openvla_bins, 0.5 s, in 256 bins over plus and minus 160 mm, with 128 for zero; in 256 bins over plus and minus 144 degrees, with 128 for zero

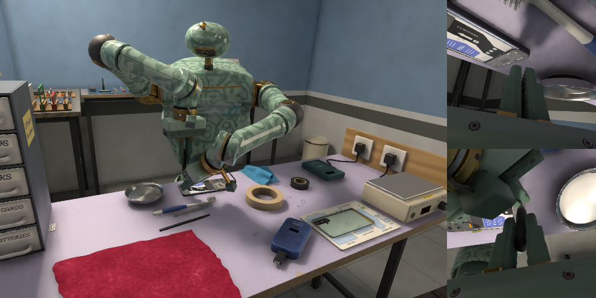R -114 29 783, -6 94 33, -86 12 -50, 11. L -113 109 807, -59 54 60, -58 23 -78, 3. Base. Camera 419, 5 -94 -34

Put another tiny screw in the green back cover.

128 123 126 128 128 128 0 129 128 128 128 128 128 0 128 128 128
